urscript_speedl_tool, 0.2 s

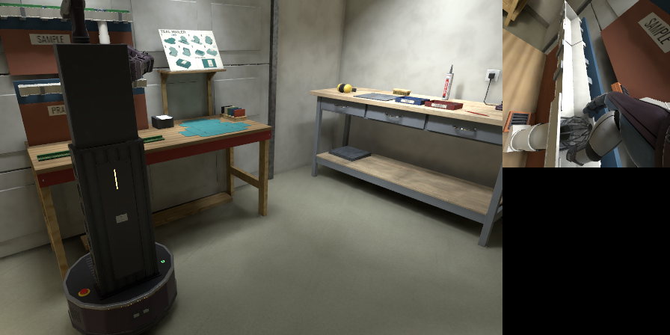R -824 211 2041, -1 97 25, -100 -2 4, 59, tips 13 4 105, 20 75 106, 5 75 105, -8 34 54, -18 34 48. Base. Camera 1301, 0 36 93, 100 -1 0

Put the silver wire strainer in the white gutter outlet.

speedl(in_tool([-0.028, 0.004, -0.115, 0.00, 0.00, 0.00]), a=5)
rq_move(68)
set_thumb([0.000, 0.000, 0.000])
set_index([0.000, 0.000, 0.000])
set_middle([0.000, 0.000, 0.000])
set_ring([0.000, -0.001, 0.006])
set_little([-0.003, 0.002, 0.005])
set_base([0.000, 0.000, 0.00])
